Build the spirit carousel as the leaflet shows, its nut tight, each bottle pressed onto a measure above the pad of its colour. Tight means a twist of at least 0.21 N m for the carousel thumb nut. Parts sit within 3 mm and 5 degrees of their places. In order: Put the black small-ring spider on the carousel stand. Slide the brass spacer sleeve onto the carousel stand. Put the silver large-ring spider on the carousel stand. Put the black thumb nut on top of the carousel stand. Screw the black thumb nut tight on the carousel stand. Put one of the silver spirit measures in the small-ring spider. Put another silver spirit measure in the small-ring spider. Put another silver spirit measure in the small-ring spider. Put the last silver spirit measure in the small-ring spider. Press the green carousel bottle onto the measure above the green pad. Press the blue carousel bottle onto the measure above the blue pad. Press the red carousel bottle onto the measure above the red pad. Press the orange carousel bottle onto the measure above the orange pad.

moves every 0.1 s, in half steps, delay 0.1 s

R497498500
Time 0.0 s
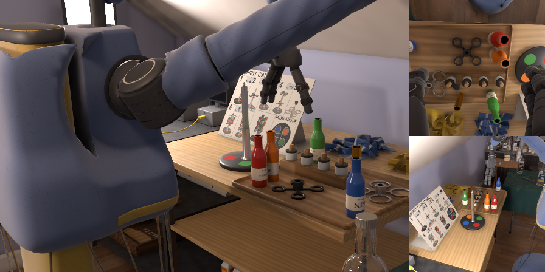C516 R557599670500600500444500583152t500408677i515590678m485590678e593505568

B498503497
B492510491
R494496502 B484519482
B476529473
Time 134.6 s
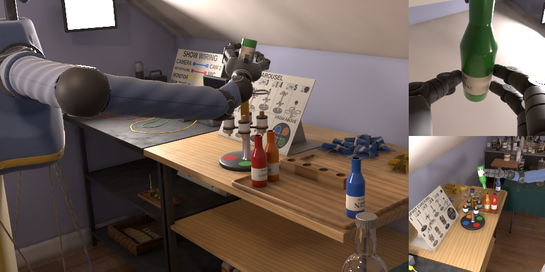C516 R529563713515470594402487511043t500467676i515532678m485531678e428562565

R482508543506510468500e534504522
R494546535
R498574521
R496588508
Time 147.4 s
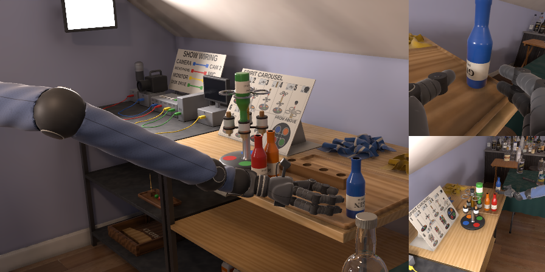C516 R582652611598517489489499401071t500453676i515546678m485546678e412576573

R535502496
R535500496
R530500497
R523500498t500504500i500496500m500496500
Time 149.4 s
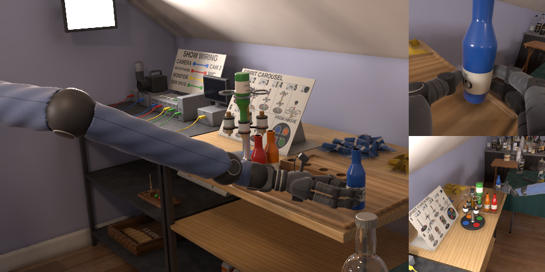C516 R592648610598518489489499401043t500467676i515533678m485532678e415577581

R496492501i500490498m500490498
R494492502
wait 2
Rt500511497m500491498
hold
R495482506504502499500
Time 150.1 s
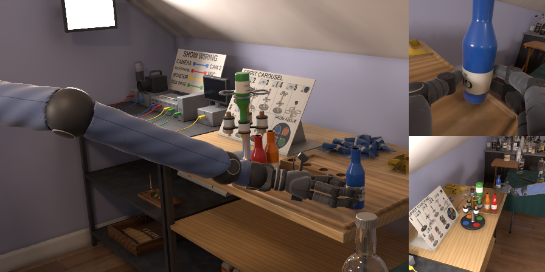C516 R591648610598518489489499401043t500467676i515533678m485532678e415577580

R490462517510504497500
R484434535521508494500
R475414556531512492500
R468400574540514487500
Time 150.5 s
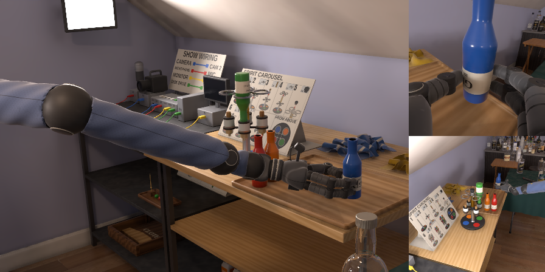C516 R588637616598516486484514402043t500467676i515533678m485532678e414573577

R465396584546516485500
R465396586551518485500
R464396589551518482500
R463396590551516482500
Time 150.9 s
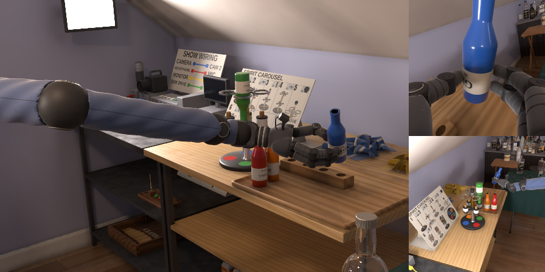C516 R581616633597512479476548416043t500467676i515533678m485532678e413571575

R462398593552516479500
R461402594552516479500
R459408598550516477500
R457408600550516477500
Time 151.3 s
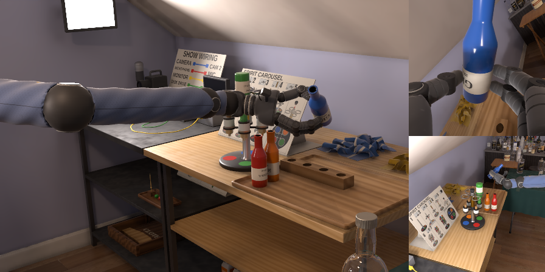C516 R573596652596507472477579442043t500467676i515533678m485532678e415574581

R455412604550516477500
R455416606549516476500
R454418609548516474500
R453422610548516474500
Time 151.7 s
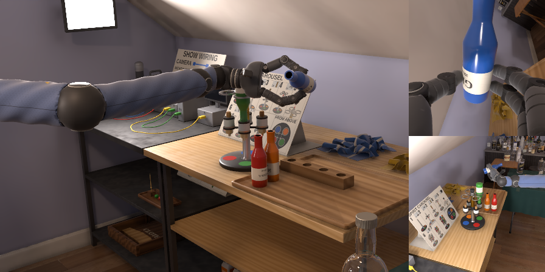C516 R564579673593504464487596476043t500467676i515533678m485532678e420575594

R451426611548516474500
R449428613547514473500
R449432615547514473500
R449434618547514473500
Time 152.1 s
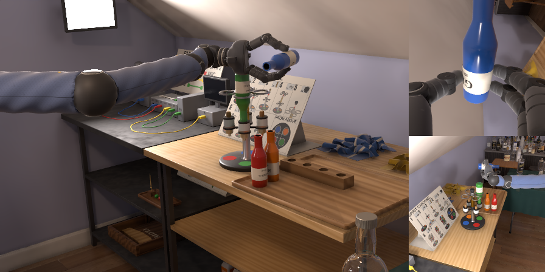C516 R554564695590501456504599511043t500467676i515533678m485532678e425569614

R445440621546516471500
R445444621546514468500
R445450621546514465500
R447458619550512463500
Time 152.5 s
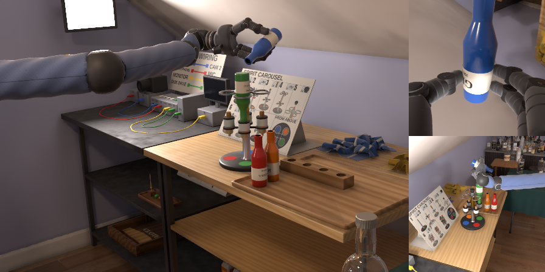C516 R543554719585498448527586542043t500467676i515533678m485532678e426560639

R445466621552512459500
R447482617553510453500e474486656
R449500613552508446500
R455524604554504442500
